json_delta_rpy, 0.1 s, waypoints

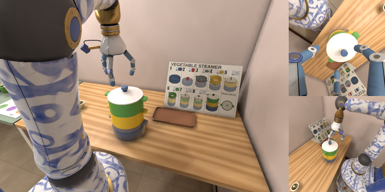R 357 10 339, 8 4 -100, 97 20 9, 99, tips 0 -58 146, 50 29 147, -49 29 146. Base. Camera -88 -261 540, 81 29 -51, 32 -95 -3

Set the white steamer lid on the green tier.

{"done": true}
